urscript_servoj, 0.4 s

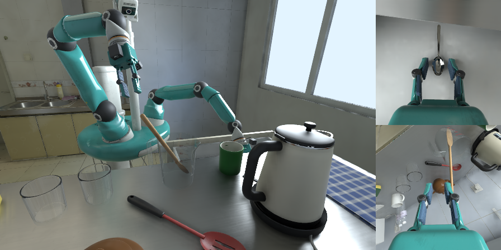R joints -7 -10 100 139 -66 -100, 435 -354 426, 48 -26 -84, 84 41 36, 28. L joints -4 71 62 30 16 112, 744 27 20, 53 -45 -72, -64 -77 0, 46. Torso joints 511. Camera 859 -737 525, -48 80 -36, 86 51 1
servoj([-0.1291, -0.1701, 1.7450, 2.4340, -1.1459, -1.7408]) # right
rq_move(181) # right
servoj([-0.0669, 1.2372, 1.0816, 0.5152, 0.2788, 1.9500]) # left
rq_move(134) # left
set_torso([0.511])

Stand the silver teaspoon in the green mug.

servoj([-0.0662, 1.2467, 1.0684, 0.5115, 0.2813, 1.9540]) # left
rq_move(240) # left
